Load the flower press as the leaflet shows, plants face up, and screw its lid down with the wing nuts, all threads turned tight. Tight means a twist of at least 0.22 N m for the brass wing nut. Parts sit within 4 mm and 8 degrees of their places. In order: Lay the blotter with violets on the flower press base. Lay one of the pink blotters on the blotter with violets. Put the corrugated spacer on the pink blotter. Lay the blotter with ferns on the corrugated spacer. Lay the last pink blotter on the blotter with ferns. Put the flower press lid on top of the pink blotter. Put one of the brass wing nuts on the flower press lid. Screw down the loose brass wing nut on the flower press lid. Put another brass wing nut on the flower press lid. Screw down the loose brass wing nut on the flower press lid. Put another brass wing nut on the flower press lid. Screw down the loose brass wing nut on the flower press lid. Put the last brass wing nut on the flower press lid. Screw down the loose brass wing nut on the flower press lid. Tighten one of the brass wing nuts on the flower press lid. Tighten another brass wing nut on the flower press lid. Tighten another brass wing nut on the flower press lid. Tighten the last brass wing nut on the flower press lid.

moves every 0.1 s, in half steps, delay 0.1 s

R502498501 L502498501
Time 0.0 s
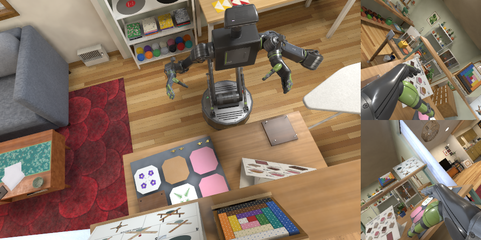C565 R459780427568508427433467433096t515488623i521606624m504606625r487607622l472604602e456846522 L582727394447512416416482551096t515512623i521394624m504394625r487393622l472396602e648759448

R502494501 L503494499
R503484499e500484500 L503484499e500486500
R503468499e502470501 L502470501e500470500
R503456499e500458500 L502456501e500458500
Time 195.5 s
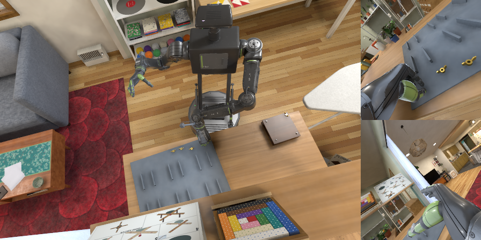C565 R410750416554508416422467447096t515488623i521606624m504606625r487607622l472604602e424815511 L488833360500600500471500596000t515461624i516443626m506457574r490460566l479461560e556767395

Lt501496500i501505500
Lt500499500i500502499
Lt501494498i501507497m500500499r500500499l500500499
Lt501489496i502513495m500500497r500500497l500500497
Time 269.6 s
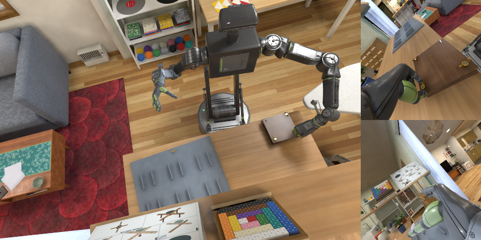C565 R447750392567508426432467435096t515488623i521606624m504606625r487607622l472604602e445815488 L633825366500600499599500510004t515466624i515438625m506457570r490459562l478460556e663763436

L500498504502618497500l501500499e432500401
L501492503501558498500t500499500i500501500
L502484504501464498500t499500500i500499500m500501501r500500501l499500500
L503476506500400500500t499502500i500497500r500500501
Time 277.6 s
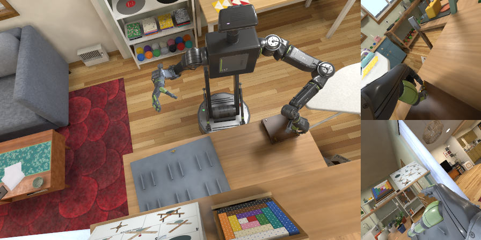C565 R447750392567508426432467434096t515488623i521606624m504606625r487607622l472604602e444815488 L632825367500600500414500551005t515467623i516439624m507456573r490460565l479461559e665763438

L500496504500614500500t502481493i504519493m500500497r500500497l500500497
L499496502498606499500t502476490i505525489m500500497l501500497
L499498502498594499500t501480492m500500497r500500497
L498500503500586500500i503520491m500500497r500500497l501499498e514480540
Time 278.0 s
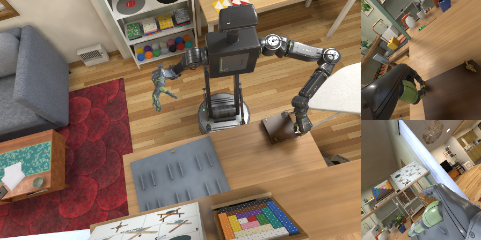C565 R447750392567508426432467434096t515488623i521606624m504606625r487607622l472604602e444815488 L633825367501600500468500595000t517459621i517442624m507456571r490460563l479461557e670759450

L500502504502576501500t500489496i502513495m500500497l500500498
L501502503501568503500t500494498i502509497m500500497r500500497l500500498
L501502503500564500500t499499500i500504499m500500497r500500497l500500498
L501502503500564500500t499503501i500499500m500500497l500499498
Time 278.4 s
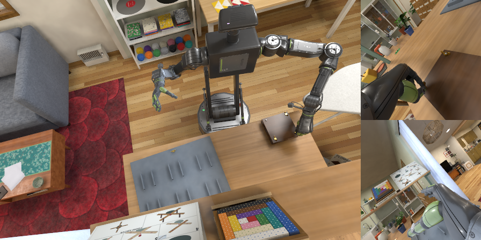C565 R447750392567508426432467434096t515488623i521606624m504606625r487607622l472604602e444815488 L633824367500600500526500597000t517458621i517445623m507456568r490460560l479461554e672756456

L501502503500564500500t498505502i499497501m500500497r500499498l500499498
L502504501500566500500t498506502i500496501m500500499l500499499
L502502501501570498500t497507502i499496501m500500501r499499501l500500501
L502504501503584499500m500500503r499500503l500500503e481528450
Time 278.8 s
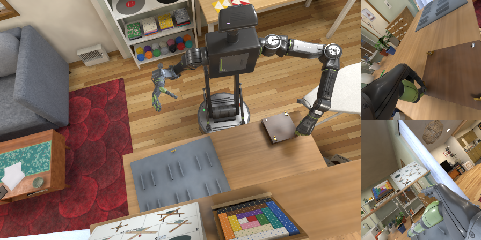C565 R447750392567508426432467435096t515488623i521606624m504606625r487607622l472604602e444815488 L633824367500600499567500574000t518459622i516444623m507456564r490459558l479459552e671757453

L500506500503600499500i499497501m500500504r500500504
L497506501503612499500i500499501m499500504l501501503
L498506503503616499500t499499500i500501501r500500502
L498506503503618499500t499498500e435508396
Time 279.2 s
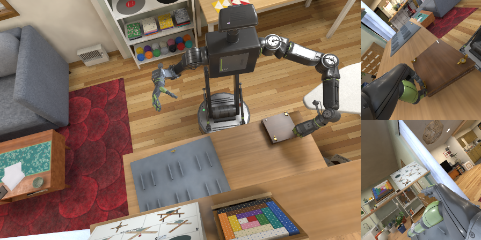C565 R447750392567508426432467435096t515488623i521606624m504606625r487607622l472604602e444815488 L633824366501600499599500513001t516465624i516442624m507456569r490459561l478460555e665763439

L500506504503608499500t499498500r499500500
L502498504503530499500t499500500i500498501r500500501
L502490504503438499500t499503500i499495501m500500502r500500502l500500502e537492549
L504480505500390500500t499505500i499492501r500501503e565482588
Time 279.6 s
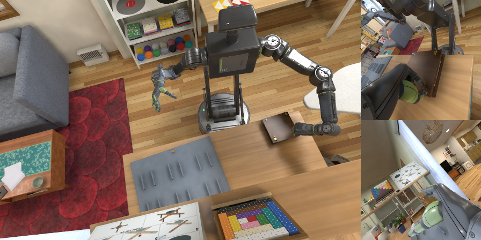C565 R446750392567508426432468434096t515488623i521606624m504606625r487607622l472604602e444815488 L632824366500600500589500454001t516466624i516443624m506456570r490459562l479460556e656763425

L501472505499380502500m500500502r500500502e564478606
L497476505499386502500m500500502r500500502l500500502e551480601
L496486502499394502500m500500502e536480585
L496496500498406503500e526482568
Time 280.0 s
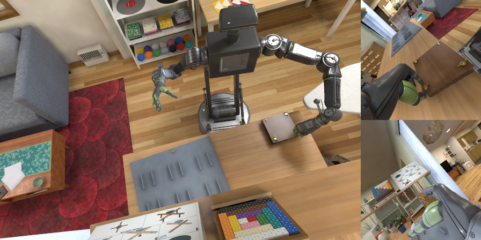C565 R447749392567508426432467435096t515488623i521606624m504606625r487607622l472604602e445815488 L633820367501600500594499534009t515470624i515436625m506456572r490459565l479461559e668759444

L496496500498418503500
L497496501499428502500
L499496502499432502500i500501500
L499498502499432502500
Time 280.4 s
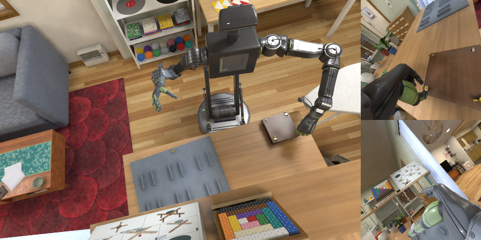C565 R447750392567508426432467434096t515488623i521606624m504606625r487607622l472604602e444815488 L633820367501600500556499583010t515470624i515436625m506456574r490459566l478461560e672756456

L497498501500432500500
L498498499500430500500
L499498497499424502500
L499498497499416502500
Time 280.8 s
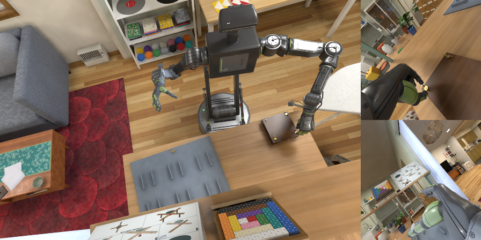C565 R447750392567508426432467435096t515488623i521606624m504606625r487607622l472604602e444815488 L633820367500600500509500600010t515471624i515436626m506456574r490459566l478461560e672756457

L500498500500408500500
L501498498500396500500
L501500498500386500500
L499500497500380500500e448520398
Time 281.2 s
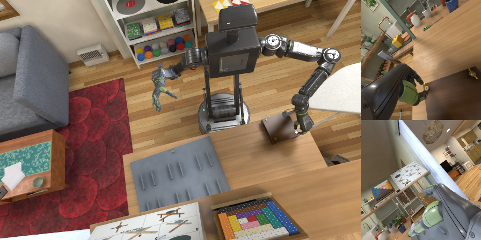C565 R447750392567508426432467435096t515488623i521606624m504606625r487607622l472604602e444815488 L633820367500600500444500583010t515471624i515436626m506456574r490459566l478461560e669760446

L498502499502384501500
L499500502503424499500
L500500504503470499500
hold
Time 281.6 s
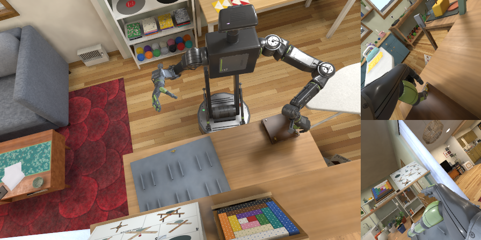C565 R447750392567508426432467434096t515488623i521606624m504606625r487607622l472604602e444815488 L632820367500600499402500522010t515471624i515436626m506456574r490459566l478461560e659764429

hold
hold
hold
L499518502500512500500
